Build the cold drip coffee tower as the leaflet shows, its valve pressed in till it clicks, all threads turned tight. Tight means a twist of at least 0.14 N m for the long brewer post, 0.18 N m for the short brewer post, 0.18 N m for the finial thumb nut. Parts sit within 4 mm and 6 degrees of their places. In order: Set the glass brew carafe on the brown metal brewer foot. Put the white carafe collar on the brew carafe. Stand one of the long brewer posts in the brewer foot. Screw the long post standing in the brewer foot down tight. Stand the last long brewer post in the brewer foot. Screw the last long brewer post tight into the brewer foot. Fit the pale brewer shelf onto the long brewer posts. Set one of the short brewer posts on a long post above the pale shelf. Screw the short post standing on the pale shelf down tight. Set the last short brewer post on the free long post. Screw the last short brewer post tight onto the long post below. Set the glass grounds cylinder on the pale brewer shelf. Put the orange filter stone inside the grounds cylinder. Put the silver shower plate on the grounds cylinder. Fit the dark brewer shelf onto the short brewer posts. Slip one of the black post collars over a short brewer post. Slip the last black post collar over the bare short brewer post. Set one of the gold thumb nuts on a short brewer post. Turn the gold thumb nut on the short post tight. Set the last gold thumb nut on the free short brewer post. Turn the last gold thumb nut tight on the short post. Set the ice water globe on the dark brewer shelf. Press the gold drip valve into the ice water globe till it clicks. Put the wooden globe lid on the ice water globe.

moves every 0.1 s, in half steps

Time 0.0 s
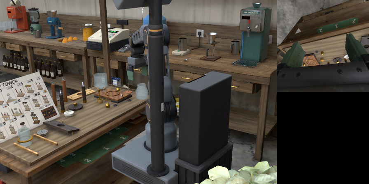C520 R496634670501600500432500427094e517566590

hold
B500500498
B500500492
B500500484
B500500474
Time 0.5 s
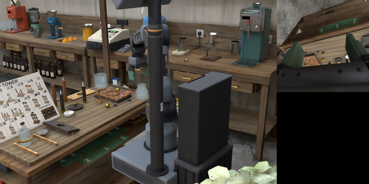C520 R498634670501600500431500428094e517566590

R502500501 B500500467
B500500459
B500500453
B500500446
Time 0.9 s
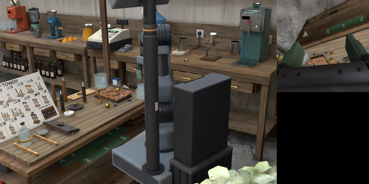C520 R510634674501600500423500436094e520566592

B500500440
B500500434
R502500501 B500500430
B500500425
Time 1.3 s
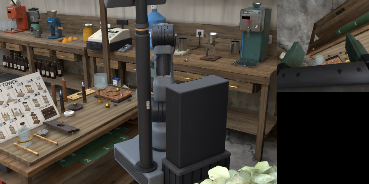C520 R530634676501600500412500452094e524566594

B500500422
B500500418
B500500416
B500500414
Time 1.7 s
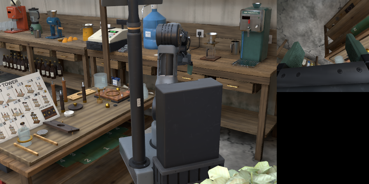C520 R556634673500600500403500474094e531566594

B500500414
B500500414
B500500415
B500500417
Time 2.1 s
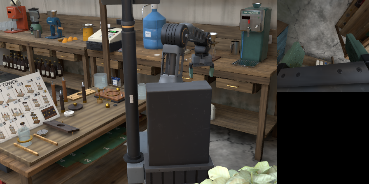C520 R581634663500600500400500499094e537566594

B500500420
B500500424
B500500428
B500500432
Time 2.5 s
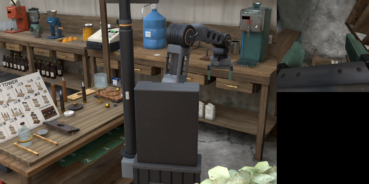C520 R601634649500600500402500521094e543566592

B500500438
B500500444
B500500451
B500500458
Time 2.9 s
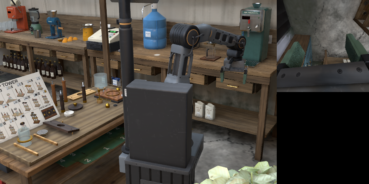C520 R614634636500600500407500538094e546566589

R499500502 B500500466
B500500473
B500500481
B500500489
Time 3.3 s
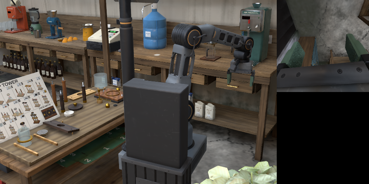C520 R619635629500600499411500546094e548566588

R497500501 B503500495
B513500492
B528500483
B543499472
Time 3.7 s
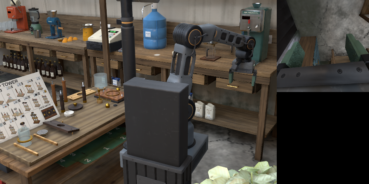C520 R623634631500600500412500548094e551566592

R506502502 B552498466
B554498466
B549499471
B537499478
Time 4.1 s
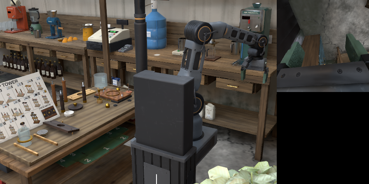C520 R640635641500600499417500556094e564566609

B521500487
R497498497 B508500498
B503500509
B505500517
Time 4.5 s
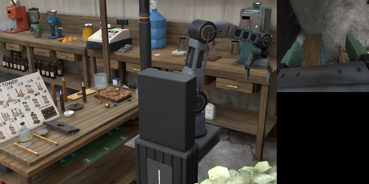C520 R644634644500600499419500558094e568566614

B509500526
R499500502 B513500534
B516500542
R499500502 B519501550
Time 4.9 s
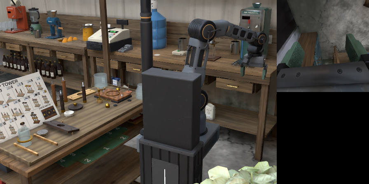C520 R642634657500600500413500550094e569566619

B522501557
R499500502 B525501562
R499500502 B527501567
B529502573
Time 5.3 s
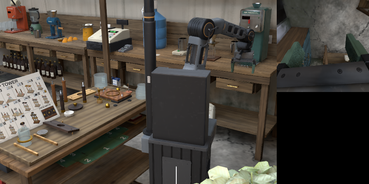C520 R635634682500600500406500534094e570566632

B530502579
R499500502 B531502581
B532503583
B534503585
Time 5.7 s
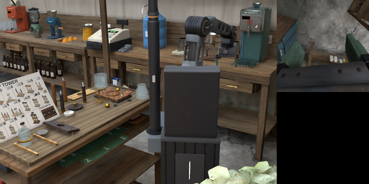C520 R621634708500600500401500514094e567566647

B534503585
B533503584
B533503584
B532503580
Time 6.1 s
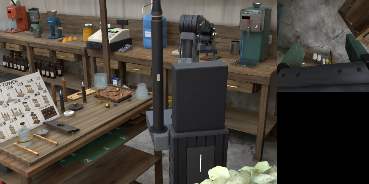C520 R594634738500600500401500485094e561566663

B531503577
B529503574
B528502569
B526502562
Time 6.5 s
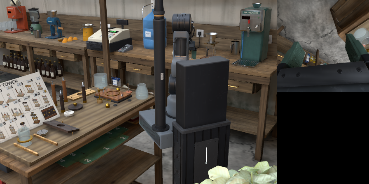C520 R571634754501600500406500466094e552566675

B523502557
B521502552
B518501544
R502500501 B515501536
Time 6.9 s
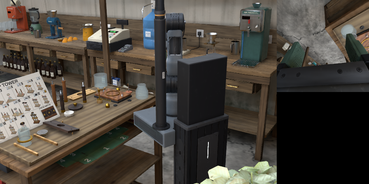C520 R547635765501600500414500449094e544566683

B511501529
B508501522
B505501513
R503500499
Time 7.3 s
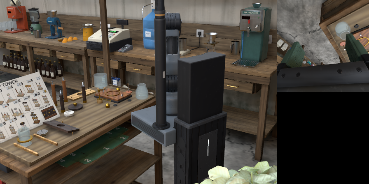C520 R538635768501600500417500444094e540566686

hold
hold
hold
B500500500
